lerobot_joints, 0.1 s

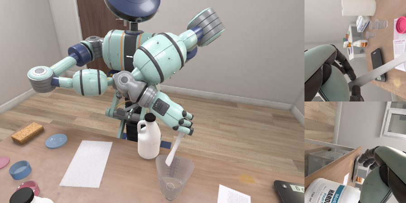R joints 81 17 -101 136 10 -54 5, 347 152 874, 77 40 -50, -46 89 0, 96, tips 15 -23 117, 21 116 118, 4 117 120, -13 117 115. L joints 129 21 -137 92 -95 112 -106, 526 328 1018, -52 62 -59, -73 -68 -8, 4, tips 18 -33 106, 19 -59 108, 6 -45 63, -10 -42 56. Torso joints 284. Camera 943 304 1348, -83 -17 -53, -23 97 5
{"right_j1.pos": 80.9, "right_j2.pos": 16.9, "right_j3.pos": -101.5, "right_j4.pos": 136.1, "right_j5.pos": 10.0, "right_j6.pos": -54.5, "right_j7.pos": 5.2, "right_grip.pos": 100, "right_thumb_x.pos": 15.4, "right_thumb_y.pos": -22.9, "right_thumb_z.pos": 116.9, "right_index_x.pos": 21.0, "right_index_y.pos": 116.4, "right_index_z.pos": 117.6, "right_middle_x.pos": 4.4, "right_middle_y.pos": 117.1, "right_middle_z.pos": 119.6, "right_ring_x.pos": -12.7, "right_ring_y.pos": 117.5, "right_ring_z.pos": 115.5, "left_j1.pos": 129.4, "left_j2.pos": 21.3, "left_j3.pos": -137.5, "left_j4.pos": 92.3, "left_j5.pos": -95.3, "left_j6.pos": 112.2, "left_j7.pos": -106.4, "left_grip.pos": 4, "left_thumb_x.pos": 18.1, "left_thumb_y.pos": -32.9, "left_thumb_z.pos": 106.4, "left_index_x.pos": 18.5, "left_index_y.pos": -59.1, "left_index_z.pos": 107.9, "left_middle_x.pos": 6.1, "left_middle_y.pos": -44.8, "left_middle_z.pos": 62.5, "left_ring_x.pos": -10.0, "left_ring_y.pos": -42.4, "left_ring_z.pos": 56.3, "t1.pos": 284.0}

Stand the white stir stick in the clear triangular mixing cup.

{"right_j1.pos": 80.9, "right_j2.pos": 16.9, "right_j3.pos": -101.5, "right_j4.pos": 136.1, "right_j5.pos": 9.9, "right_j6.pos": -54.6, "right_j7.pos": 5.2, "right_grip.pos": 100, "right_thumb_x.pos": 15.9, "right_thumb_y.pos": -22.8, "right_thumb_z.pos": 116.8, "right_index_x.pos": 21.1, "right_index_y.pos": 116.4, "right_index_z.pos": 117.5, "right_middle_x.pos": 4.4, "right_middle_y.pos": 117.2, "right_middle_z.pos": 119.5, "right_ring_x.pos": -12.7, "right_ring_y.pos": 116.9, "right_ring_z.pos": 115.9, "left_j1.pos": 130.3, "left_j2.pos": 22.3, "left_j3.pos": -140.3, "left_j4.pos": 94.0, "left_j5.pos": -100.0, "left_j6.pos": 110.0, "left_j7.pos": -115.7, "left_grip.pos": 1, "left_thumb_x.pos": 18.1, "left_thumb_y.pos": -37.3, "left_thumb_z.pos": 104.5, "left_index_x.pos": 19.3, "left_index_y.pos": -54.5, "left_index_z.pos": 105.5, "left_middle_x.pos": 6.1, "left_middle_y.pos": -44.3, "left_middle_z.pos": 62.9, "left_ring_x.pos": -10.0, "left_ring_y.pos": -42.4, "left_ring_z.pos": 56.2, "t1.pos": 284.0}
